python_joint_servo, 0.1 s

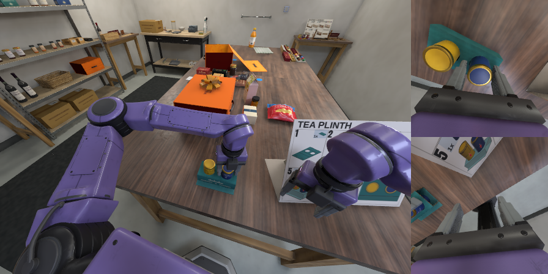R joints 120 57 85 131 77 116 54, 347 -163 142, 0 0 -100, -34 -94 0, 75. L joints 107 31 82 112 72 103 67, 413 47 67, 0 0 -100, 34 -94 0, 52. Torso joints 704. Base. Camera 126 28 523, 66 25 -71, 35 -94 0
right.servo_j([2.103, 1.002, 1.477, 2.279, 1.340, 2.031, 0.947])
right.gripper.move(0.075)
left.servo_j([1.870, 0.542, 1.433, 1.953, 1.253, 1.801, 1.173])
left.gripper.move(0.052)
torso.move(0.704)
base.move(0.000, 0.000, 0.000)

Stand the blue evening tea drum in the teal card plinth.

left.servo_j([1.901, 0.541, 1.449, 1.943, 1.275, 1.832, 1.151])
